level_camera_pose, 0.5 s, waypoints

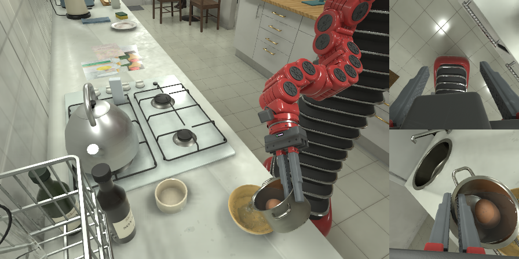R 213 392 248, -1 41 -91, -63 71 32, 9. L 482 240 265, 0 100 0, -98 0 22, 80. Camera 539, 2 66 75, 100 -4 0
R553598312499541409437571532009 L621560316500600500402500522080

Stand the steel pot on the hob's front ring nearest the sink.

R550597314505531405449582524000 L621560316500600500403500523080
